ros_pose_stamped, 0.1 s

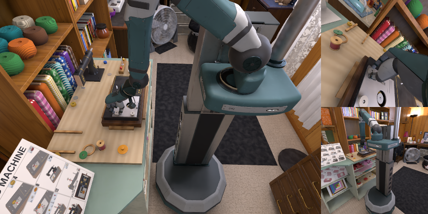R 21 -462 964, 0 -2 -100, -15 -99 2, 5, tips 12 33 125, 16 63 125, 7 44 70. Base. Camera 545 -262 1606, -66 1 -75, -2 100 2
pose: {position: {x: 0.0208, y: -0.4616, z: 0.9645}, orientation: {x: 0.997, y: -0.077, z: 0.000, w: 0.009}}
gripper: {position: 0.0052}
thumb: {thumb_x: 0.0118, thumb_y: 0.0330, thumb_z: 0.1249}
index: {index_x: 0.0158, index_y: 0.0627, index_z: 0.1254}
middle: {middle_x: 0.0068, middle_y: 0.0436, middle_z: 0.0698}
base: {forward: 0.0000, left: 0.0000, turn_left: 0.000}

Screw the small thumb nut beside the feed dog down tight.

pose: {position: {x: 0.0208, y: -0.4615, z: 0.9642}, orientation: {x: 0.997, y: -0.079, z: -0.001, w: 0.010}}
gripper: {position: 0.0108}
thumb: {thumb_x: 0.0163, thumb_y: 0.0289, thumb_z: 0.1248}
index: {index_x: 0.0143, index_y: 0.0679, index_z: 0.1254}
middle: {middle_x: 0.0067, middle_y: 0.0435, middle_z: 0.0699}
base: {forward: 0.0001, left: 0.0000, turn_left: 0.000}
